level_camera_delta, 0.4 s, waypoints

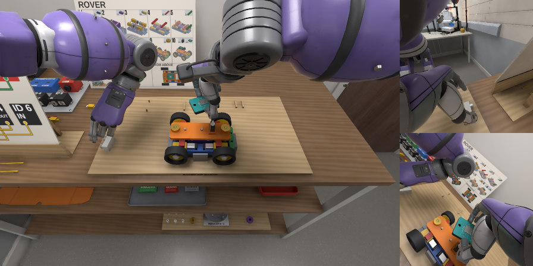R 10 283 319, 0 100 0, -34 0 94, 24, tips 17 20 107, 17 74 108, 6 45 63, -10 42 56. L -264 369 325, -50 86 5, 9 0 100, 37, tips 15 -11 124, 15 -82 125, 6 -43 75, -10 -40 66. Base. Head 0 50. Camera 1256, 0 77 64, 100 0 0

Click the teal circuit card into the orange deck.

R476558501500535500485t503518494i502484494m500501499r500501500 L500500500500500500501t500501500i501500500m500500500r500500501 B500500500
